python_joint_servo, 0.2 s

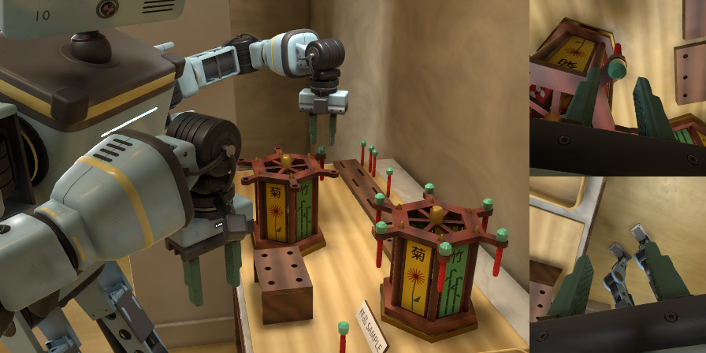R joints 109 50 -76 121 96 -102 99, 410 -218 266, 0 -1 -100, -48 -88 1, 52. L joints 125 82 -95 115 -84 97 -53, 392 432 255, -1 -1 -100, 100 5 -1, 34. Torso joints 452. Base. Camera 692 -734 683, -34 85 -40, 93 35 -3
right.servo_j([1.906, 0.881, -1.322, 2.105, 1.668, -1.779, 1.729])
right.gripper.move(0.052)
left.servo_j([2.178, 1.431, -1.663, 2.014, -1.468, 1.688, -0.932])
left.gripper.move(0.034)
torso.move(0.452)
base.move(0.000, 0.000, 0.000)

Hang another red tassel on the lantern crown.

right.servo_j([1.906, 0.881, -1.321, 2.104, 1.668, -1.779, 1.728])
left.servo_j([2.173, 1.331, -1.635, 2.018, -1.438, 1.697, -0.828])
